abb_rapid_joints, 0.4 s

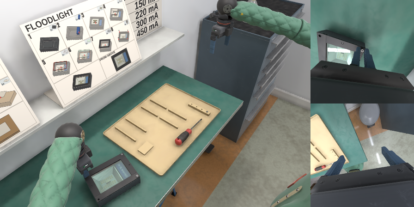R joints 107 59 -86 98 -79 107 -140, 759 -409 236, 0 0 -100, 0 -100 0, 110. L joints 116 67 -114 110 99 -87 130, 704 436 63, 0 0 -100, 100 0 0, 13. Torso joints 456. Camera 150 557 863, 56 -48 -68, -67 -75 -2
T_ROB_R: MoveAbsJ [106.7,59.4,-85.8,97.8,-79.0,106.9,-139.7], vmax, fine, tool0;
T_ROB_R: g_MoveTo 110.0;
T_ROB_L: MoveAbsJ [116.0,67.5,-113.9,109.9,99.1,-86.9,130.0], vmax, fine, tool0;
T_ROB_L: g_MoveTo 12.8;
Set_torso [455.9];

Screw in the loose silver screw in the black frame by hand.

T_ROB_R: MoveAbsJ [106.8,59.4,-85.8,97.7,-78.9,106.9,-139.7], vmax, fine, tool0;
T_ROB_L: MoveAbsJ [117.0,67.3,-115.0,110.0,99.1,-86.6,167.3], vmax, fine, tool0;
T_ROB_L: g_MoveTo 6.8;
Set_torso [454.8];
